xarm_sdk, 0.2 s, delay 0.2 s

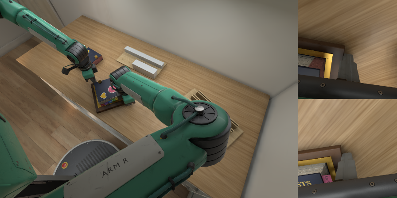R 500 -17 20, -1 -1 -100, -40 -92 1, 0. L 453 234 19, 0 0 -100, 41 91 0, 0. Base. Camera 344 -337 659, 33 36 -87, 70 -71 -3
right.set_servo_cartesian([499.7, -17.2, 20.1, 179.3, 0.4, -23.6])
right.set_gripper_position(0)
left.set_servo_cartesian([452.9, 234.0, 18.6, -179.8, -0.1, 156.1])
left.set_gripper_position(0)
base.move(0.0, 0.0, 0.0)

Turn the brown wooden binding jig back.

right.set_servo_cartesian([522.8, -9.2, 20.2, 179.7, 0.1, -12.7])
left.set_servo_cartesian([428.8, 224.3, 18.7, -179.5, -0.6, 167.1])
left.set_gripper_position(1)
